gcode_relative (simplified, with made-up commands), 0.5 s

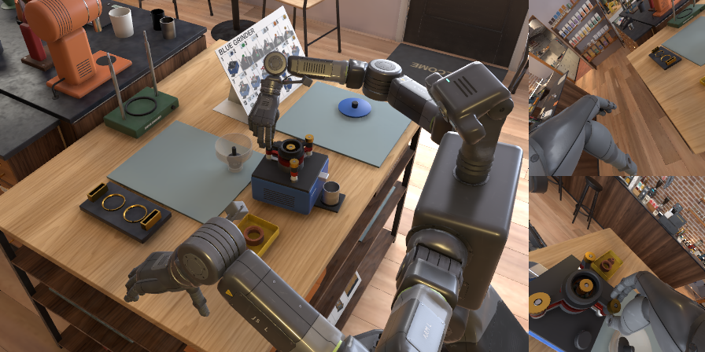R 561 -211 183, 0 0 -100, -10 100 0, 29, tips 15 25 125, 24 69 126, 6 69 126, -10 40 66, -21 39 59. L 399 486 409, 0 0 -100, -100 0 0, 96, tips 15 12 123, 21 -106 124, 4 -106 125, -13 -107 122, -28 -104 102. Base. Camera 27 858 1142, 34 -65 -68, -90 -44 -2

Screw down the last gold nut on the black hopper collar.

T1 G91 G1 X-0.2 Y0.1 Z0.2 A0.0 B-0.2 C4.8 S28.8
T2 G91 G1 X-0.2 Y0.4 Z-0.1
